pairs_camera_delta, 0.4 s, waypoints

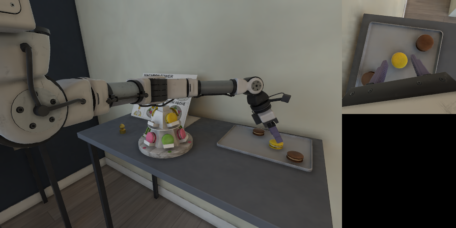R 412 83 678, 52 84 18, -24 34 -91, 62. Base. Camera 1225, -5 -94 -32

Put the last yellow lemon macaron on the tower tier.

position x=+9 y=+33 z=+11 rotation rx=+0.0 ry=+0.0 rz=+0.0 | base forward=+0 left=+0 turn_left=+0.0
